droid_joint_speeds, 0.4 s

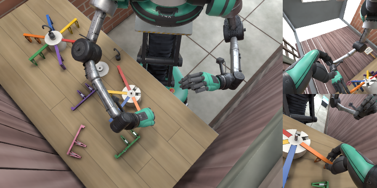R joints 66 23 -63 67 97 -90 -84, 492 -60 74, -1 -1 -100, -53 85 -1, 9, tips 15 33 124, 21 58 125, 3 57 125, -10 40 66, -21 39 60. L joints -5 27 4 121 125 -59 -77, 381 92 233, 28 -88 -38, -9 37 -92, 28, tips 15 -25 124, 24 -68 126, 6 -68 126, -9 -40 66, -21 -39 60. Torso joints 304. Base. Camera 727 -47 1023, -35 -3 -94, -9 100 0

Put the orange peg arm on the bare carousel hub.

[0.00, 0.00, 0.00, -0.01, 0.00, 0.00, -0.01, 1.00, -0.001, -0.026, 0.009, -0.002, 0.014, 0.004, -0.001, 0.017, 0.006, 0.000, 0.000, 0.000, 0.000, 0.000, 0.000, 0.00, 0.00, 0.00, 0.00, 0.00, 0.00, 0.00, 0.71, 0.000, 0.000, 0.000, 0.000, 0.000, 0.000, 0.000, 0.000, 0.000, 0.000, 0.000, 0.000, 0.000, 0.000, 0.000, 0.000, 0.000, 0.000, 0.000]
